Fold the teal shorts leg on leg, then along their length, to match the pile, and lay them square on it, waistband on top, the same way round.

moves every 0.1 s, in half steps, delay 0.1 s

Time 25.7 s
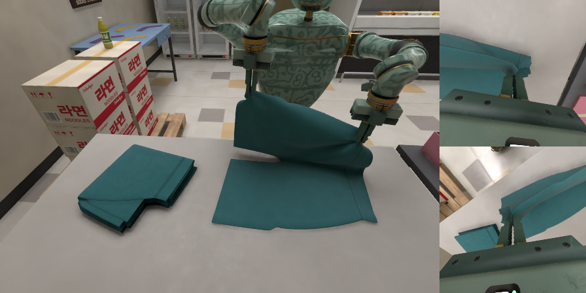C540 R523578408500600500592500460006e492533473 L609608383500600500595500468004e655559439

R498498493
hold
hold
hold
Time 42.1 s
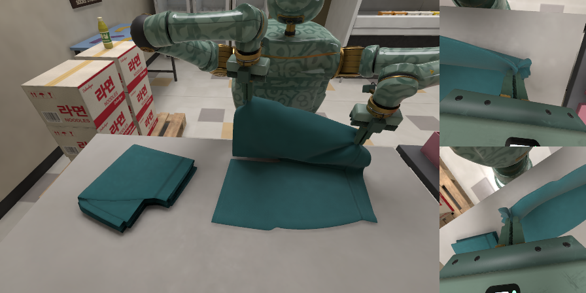C540 R521581404508598519592500461003e449535418 L609609383505598517596500471004e674551400

hold
hold
hold
hold
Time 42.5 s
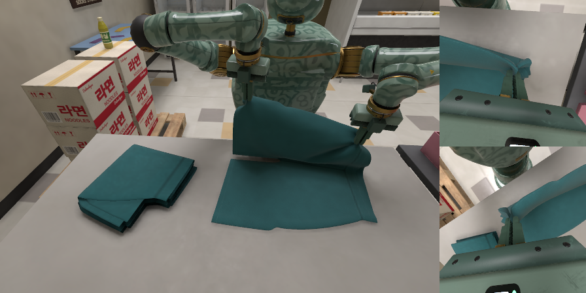C540 R521581404508598519592500461003e449535418 L609609383505598517596500471004e674551400

hold
hold
hold
hold
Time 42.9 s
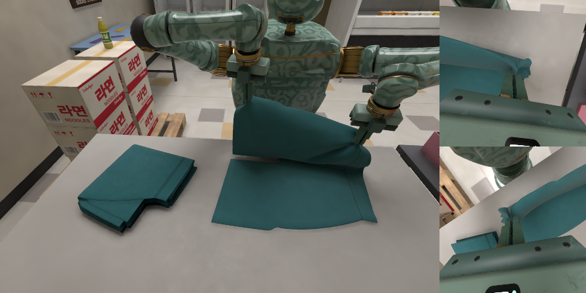C540 R521581404508598519592500461003e449535418 L609609383505598517596500471004e674551400

hold
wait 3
R500506500 L500502500503502500500
R500512500503502500500 L500506500
R500518497504502498500 L498510499503500500500
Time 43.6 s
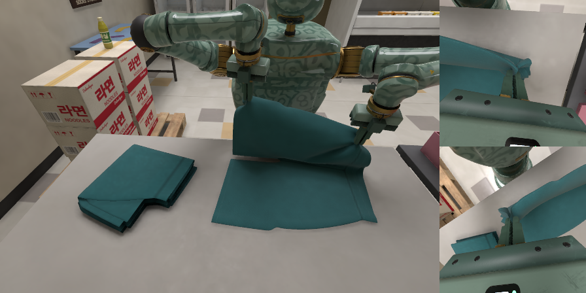C540 R521581404508598519592500461003e449535418 L609609383505598518595500470004e673551400

R499520492504502498500 L498512499504500498500
R497522488504504498500 L498512496507502498500
R497522485507504498500 L498512493507502498500
R494520478508504496500 L497510490507502498500
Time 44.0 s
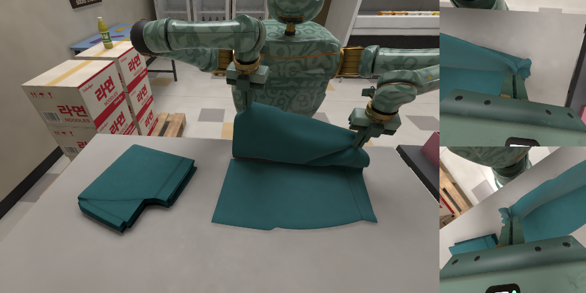C540 R521586402510597522591500459003e448538416 L608612383506598521595500470004e672552398

R491520468509504494500 L498510486507502498500
R487520457509506494500 L496510482510502497500
R486520449509506494500 L494510478510502497500
R486522449511506496500 L493510477508502496500
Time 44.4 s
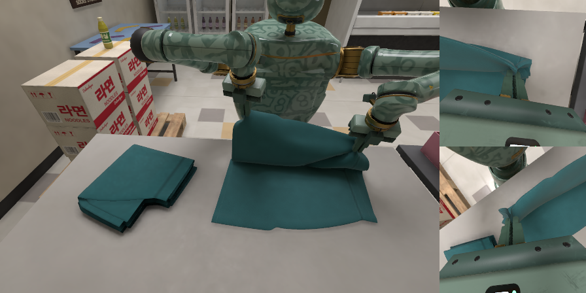C540 R519590395514595529590500456003e448542414 L608614379509596527595500468004e669553395

R488524450511506496500 L494512478508502496500
R490526454509506494500 L496514479510502497500
R488528456509504494500e509514484 L495514481508502499500
R489528459509504494500e510510487 L495514481507500498500
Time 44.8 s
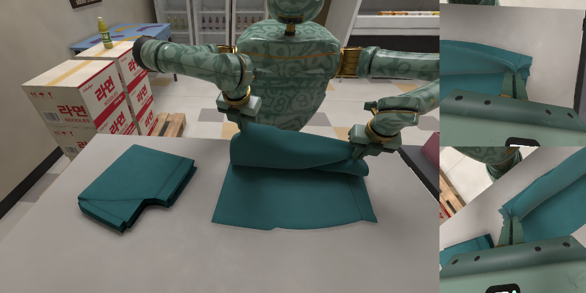C540 R516596385519591536588500452003e449547410 L606617374511593534594500467004e663555391

R489528462506506495500e509518484 L495514481505500496500
R491528463506506495500e512522481 L496512482505502496500
R491526466506504495500e515518481 L497512485507502498500
R493522472505502496500 L495510486
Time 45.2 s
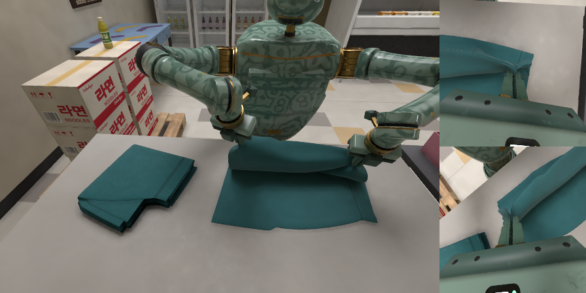C540 R514603376524588542586500449003e452550407 L605621370514591539594500467004e658557387

R494518478504502498500 L497508490503500500500
R497510488 L499504494
R500502497500502500500
hold
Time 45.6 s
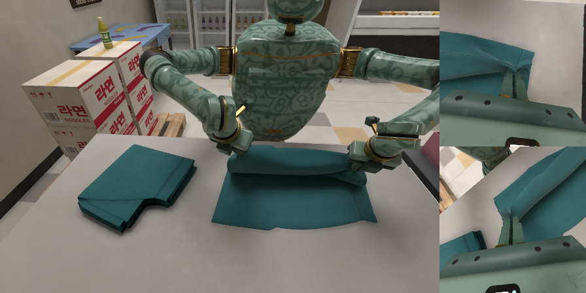C540 R513607371527586544586500448003e454553404 L604623368514590541594500467004e655558386

R499498502
hold
hold
hold
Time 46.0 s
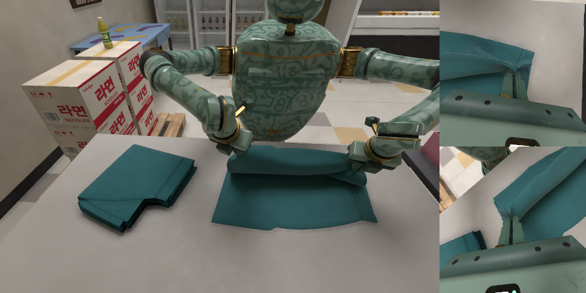C540 R513607371527586544585500448003e454553404 L604623368514590541594500467004e655558386

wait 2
R497508490501502498500 L499502494503502500500
R495518481504504498500 L497506490504502498500
R491528473505504496500 L495512484505500496500
R489534469506506495500 L495514481505500496500
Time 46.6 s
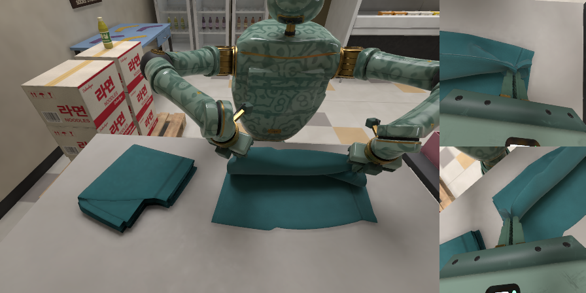C540 R512609369528585545585500447003e455554403 L604623366515589543594500466004e654558385

R488538463506508495500 L495514481506502499500
R486538462506508495500 L496516479506502499500
R488536463506506495500 L496516479505502496500
R490536464505506496500 L495514481505502496500
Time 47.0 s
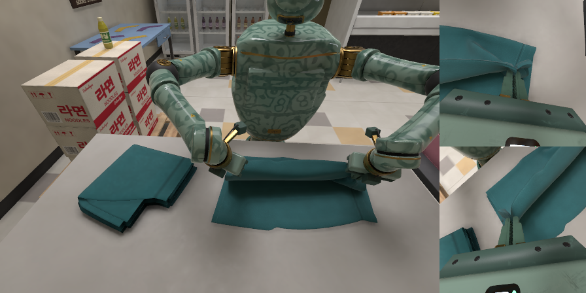C540 R509617361534581548582500443003e459560399 L603627362517587547594501465004e648561382

R490530470505506496500 L495512484
R493522477504506498500 L497508488503500500500
R494512488 L499504494
R497504498
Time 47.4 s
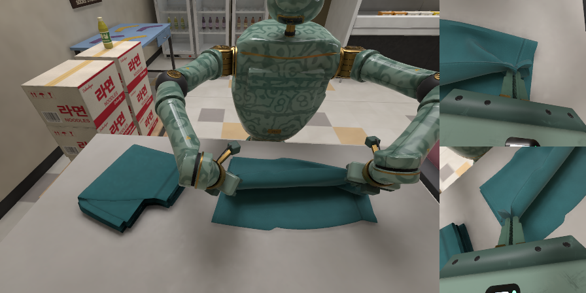C540 R507623354538578550579500439003e466565395 L602630358518585550594500465004e642564380

hold
L502498501
hold
L500498500
R497502500 L496502499
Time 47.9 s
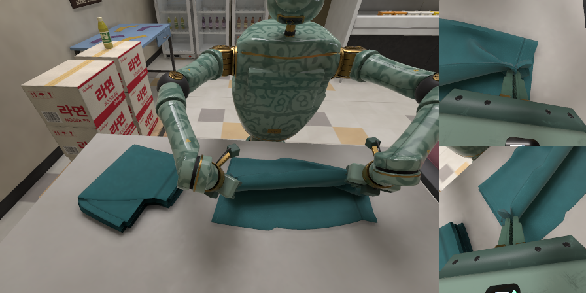C540 R507624354538578550579500439003e466566394 L602630358518585550594500465004e642564380

R494508498498500499500 L492506497
R491512498 L489508494
R491510498 L488506496
R496504499500500500500 L493502500498500499500
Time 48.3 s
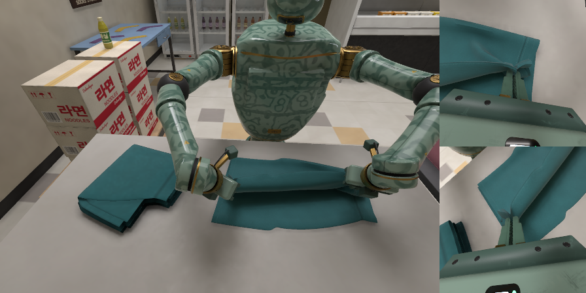C540 R506626353539578550579500439003e466567394 L600631357518585550594500465004e640565379

hold
hold
R499500502
hold
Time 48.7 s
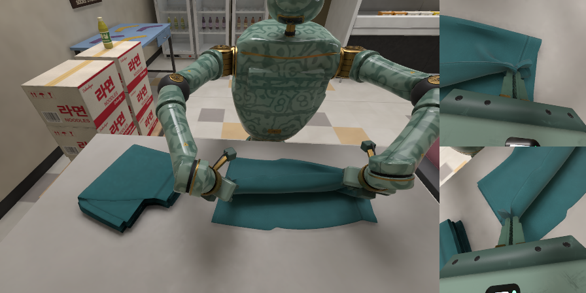C540 R505627353538578550579500439003e466567394 L599632357519585549594499465004e639565379

hold
R500498500
hold
hold
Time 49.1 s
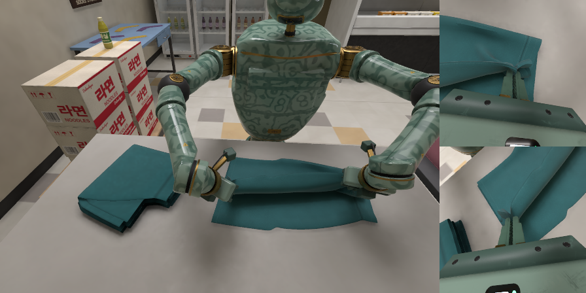C540 R505627353539578550579500439003e466567394 L599632357519585549594499465004e639565379

hold
R499498502500500500540 L500498500500500500540
R498498499499500502540 L501498498500500500540
R498498499499500502540 L500498497502500501540
R500496500498498503536 L498498496499500502537
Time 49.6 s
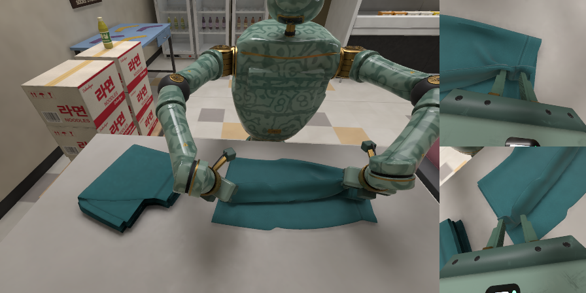C540 R505627353538578549579500439044e466567394 L600632356519585550594499465043e639565379

R498492496492496507500 L498494493493500502500
R499490492484494511500 L496486489489500504500
R499484489482492511500 L494480488486500505500
R498478486482492511500 L493476487485498506500
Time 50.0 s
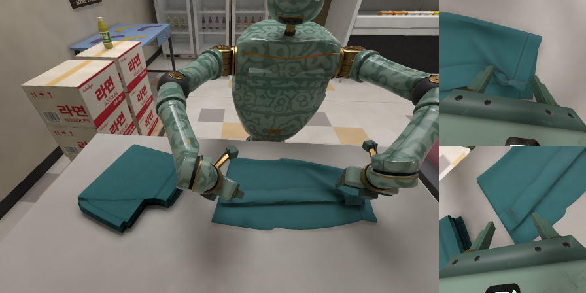C540 R505626351533583546581500441080e466565394 L599630354517587546594500465080e640564379

R498476486482492514500 L491472486485498506500
R500474490482494514500 L493470487484498505500e515490504
R502474494482492511500 L492472491484498505500
R502474497482492511500 L490474493484498505500
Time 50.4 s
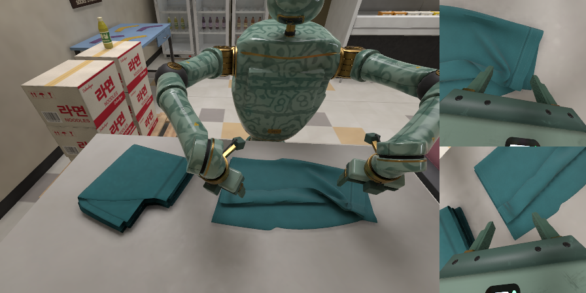C540 R504621348522591536584500446080e465559396 L597625351513592536594500466080e643561380

R503474500482492511500 L488472493484496505500
R506472499480490510500 L486472495482496507500
R509470502480490510500 L488470496482498507500
R509472504483492509500 L490472497484498505500
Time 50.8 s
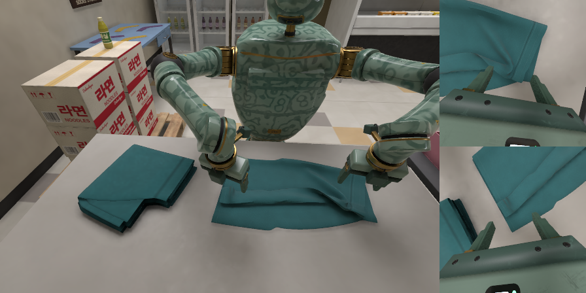C540 R505615348513596523588500452080e463553398 L594619349508597524595500469080e646558382

R505482504491496506500 L491482498489498504500
R500492503496498502500
hold
hold
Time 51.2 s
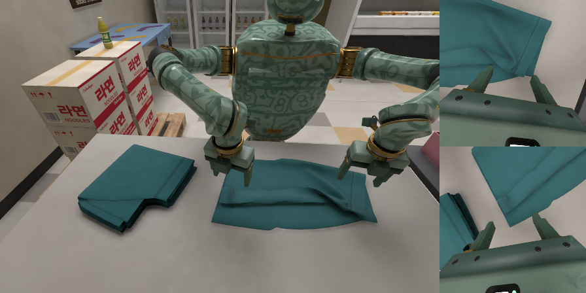C540 R506612348508598516590500456080e462550400 L593615349505599516595500470080e649557383

R508510519497498500500 L487508517497498500480
R516524538496494502500 L472520534494496501500
R520532550492492504500 L459526547492496501500
R522536554490490503500 L455530549490496503500
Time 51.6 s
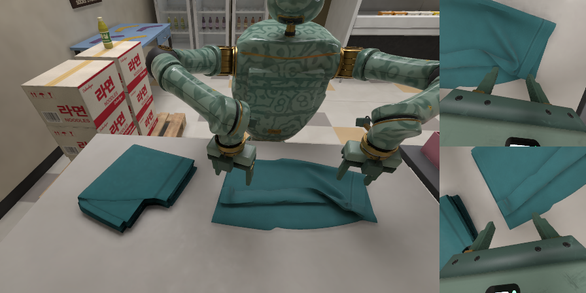C540 R508614352507599514591500458080e459550401 L590618352505599515596500471060e649557383

R523538555489488504500 L454534550490494503500
R524542554489488504500 L454536550488492503500
R522544547489488504500 L456538544488492503500
R520544540489488504500 L459538537488494503500
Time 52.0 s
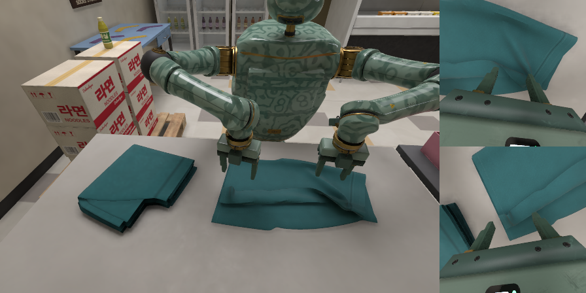C540 R513623363503600506594500465080e455553403 L580625363503600507597499475060e647559382

R517546533492488504500 L464540530490494503500
R515546527496490502500e506514492 L471540525496496502500
R513542520498492499500 L475538519499496502500
R511540516500492500500 L481534515
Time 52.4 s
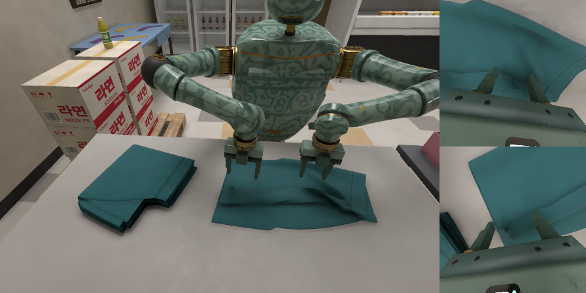C540 R517633371500600500596500474080e455557402 L572634370501600500598499480060e642563380

R507534510500494500500 L488528509500498500500
R505526504500496500500 L495524504500498500500
R500518500 L497520500
R500514497 L500514497
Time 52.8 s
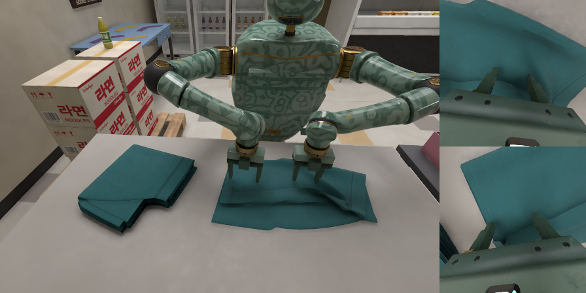C540 R518640373500600500598500478080e456560401 L569640372501600500598499482060e639567379

R499510494 L501510496
R498506493 L502506494
L501502496
R500500500
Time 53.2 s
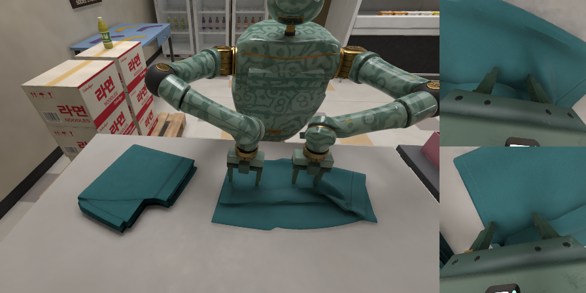C540 R518643371500600500598500478080e457562400 L569643371501600500598499482060e639569379

hold
hold
R498498493 L499500492
R498498483 L498500483
R497498475 L497498475
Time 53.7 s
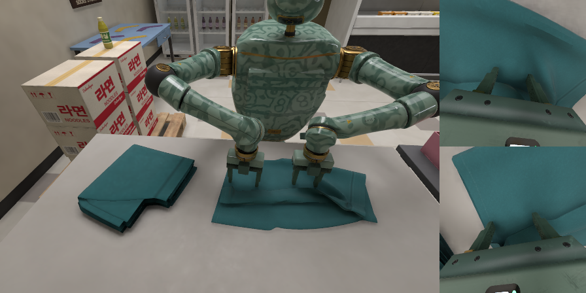C540 R518643371500600500598500478080e457562400 L569643370501600500598499482060e639569379

R495500471 L496498469
R493500467 L496498466
R494498465 L495500464
R494498462 L496500462499498502500
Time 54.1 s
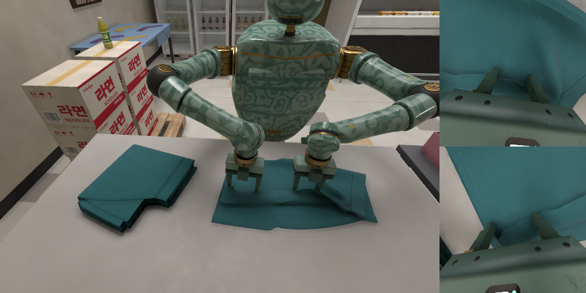C540 R517643364500600500598500478080e458562399 L568643363501600500598499482060e637570378

R494500462498500499500 L496498462
R494500462 L495498461
R492498464 L494498462
R494498465 L496498466
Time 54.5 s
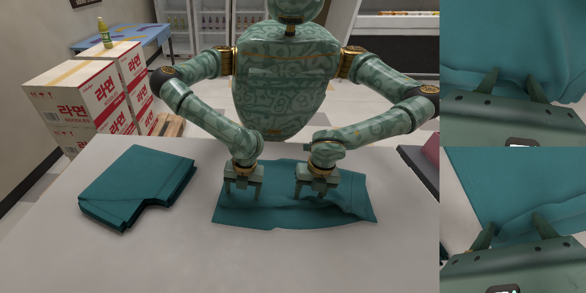C540 R515643356500600500598500478080e461563397 L567643355500600500598500482060e634571378

R496500469 L497498468
R495500474 L498500473
R496498479 L497500480
R499498489 L499498489
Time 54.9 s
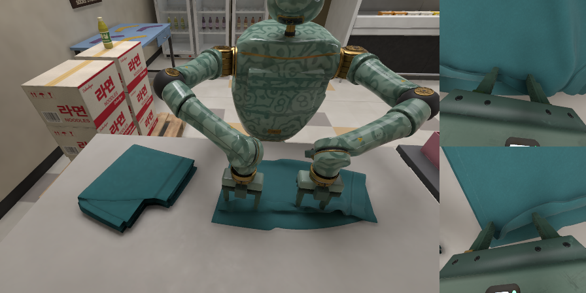C540 R514643349500600500598500478080e464564396 L566643347500600500598500482060e631572377

R500498497
hold
hold
R498498493 L499500492499500502500
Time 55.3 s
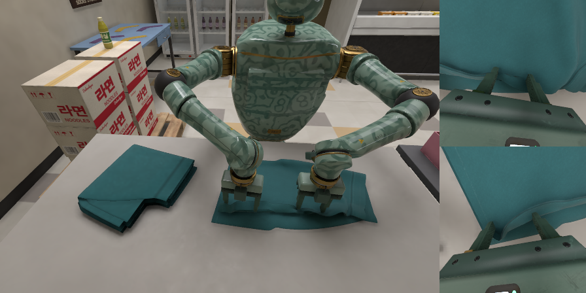C540 R514643348500600500598500478080e464564395 L566643346500600500598500482060e630573377

R498498483 L498500483
R497500478 L498500476
R495500474497498500500 L499500474497500500500
R496500472 L499498472
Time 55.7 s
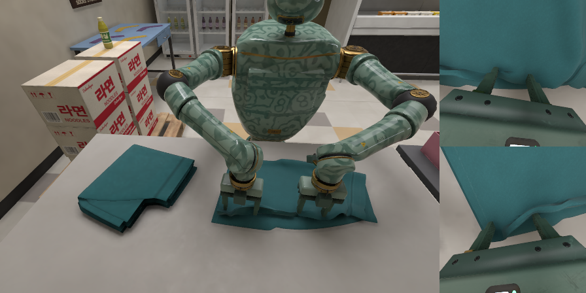C540 R513643344500600500598500478080e466564394 L566643342499600499598501482060e629574377

R497498470497500500500 L496498469497500500500
R496498469496502502500 L494498468
R493498470 L497500468497500500500
R493498470497500500500 L497498468494500501500
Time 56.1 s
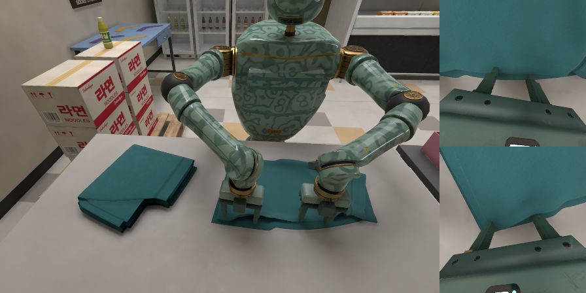C540 R512643337499600498598500478080e469565393 L565643335499600498598501482060e625575377

R493498470496498499500 L497498470
R493498470494500501500 L496498469494502501500
R493496472493500502500 L496496469492502501500
R495486474488500503500 L495484471489500501500
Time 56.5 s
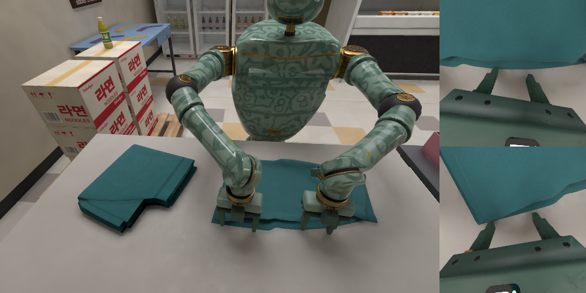C540 R510643330499600495598500479080e473567391 L564643328499600495598500482060e621576377

R494474475485500503500 L495472474486500502500
R494464485488502503500 L495464484488500503500
R494460498492504501500 L495464496490502503500
R497460508494504501500 L493462502494504501500
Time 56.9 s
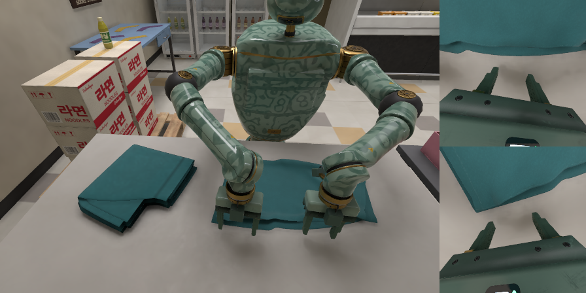C540 R509638326497599486598500478080e472564392 L563638323497599486598501481060e620574377

R497460513 L490458507497504500500
R498462516497502500500 L491460511497502500500
R499466514497502500500 L494466511497502500500
R500478510 L497480508
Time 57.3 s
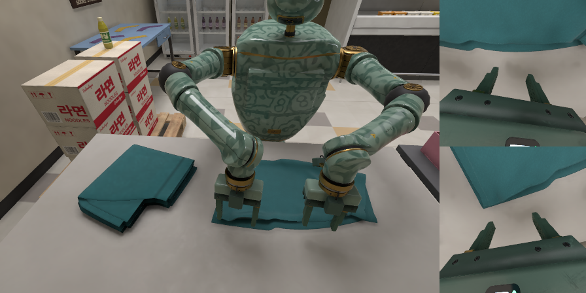C540 R509630328496599483597500476080e469559394 L561630325496599483598500479060e622569377

hold
hold
hold
hold
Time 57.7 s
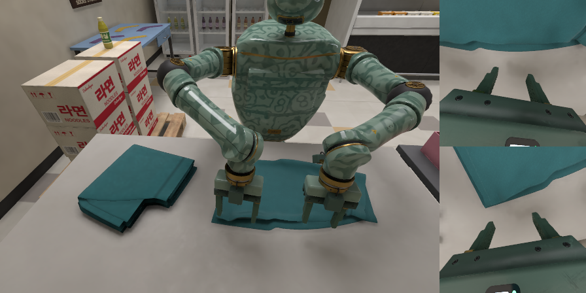C540 R509628329496599483597500476080e468557395 L561628325496599483598500478060e622568377

hold
L499498502
R502498501
L500498503
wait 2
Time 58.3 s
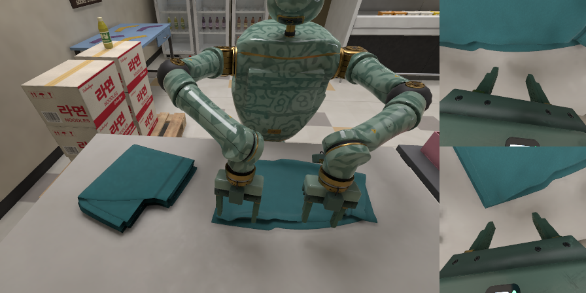C540 R509628329496599483597500476080e468557395 L561628325496599483598500478060e622568377

hold
R501496521500500500511 L500498503500500500531
R503496545 L499498504
R507496560503502500500 L498498506
R509496567 L498498506503500500500
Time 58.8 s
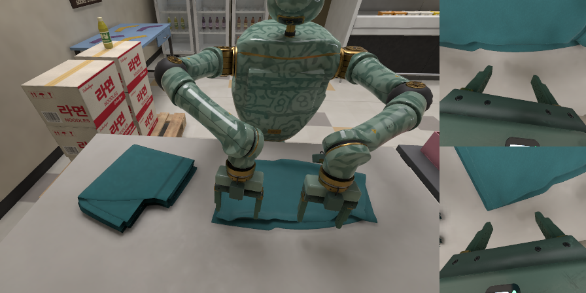C540 R509627333496598483597500476091e465556396 L561628325496599483598500478091e622568377

R511496571504500501500 L498500506504502498500
R515498577506500499500 L497500508503502500500
R516498581506500499500 L494500511503500500500
R520498583506500499500 L494498511503500500500
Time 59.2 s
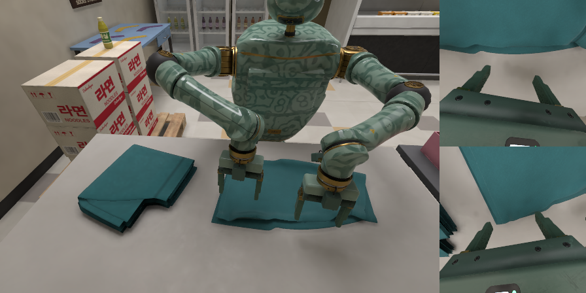C540 R512627348496599486597500475091e459553400 L560628327496599485597500477091e622568377

R522500583506500499500 L493498512504502498500
R526500581507502498500 L490500513504502498500
R529500577508502499500 L489502514504500498500
R534502574 L485502516506500499500
